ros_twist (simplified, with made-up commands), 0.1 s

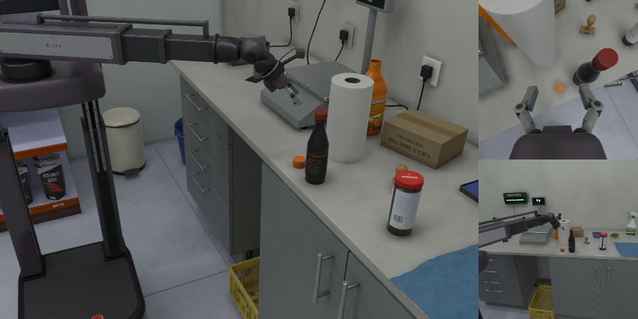R 459 724 231, 22 65 -72, 95 -33 0, 62. Camera 1602 94 781, -80 31 -51, 36 93 0

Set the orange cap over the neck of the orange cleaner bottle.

twist: {linear: {x: 0.000, y: 0.003, z: -0.108}, angular: {x: -0.04, y: 0.02, z: 0.00}}
gripper: {position: 0.062}
